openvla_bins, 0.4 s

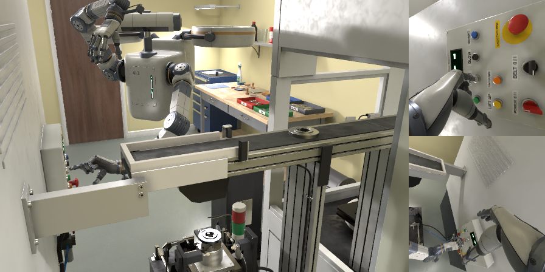R -342 -282 1281, 0 95 32, -39 30 -87, 96, tips 15 -12 123, 21 106 124, 4 106 125, -13 107 122, -28 104 102. L -476 163 1374, -57 48 -67, 75 64 -18, 71, tips 15 12 123, 15 -105 124, 6 -44 74, -10 -40 66, -22 -39 60. Camera 998, 0 -95 -32

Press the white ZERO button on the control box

128 128 128 128 128 128 255 128 128 128 128 128 128 128 128 128 128 128 128 128 128 128 164 124 142 128 127 128 190 128 128 128 127 129 128 128 128 128 128 128 128 128 128 128
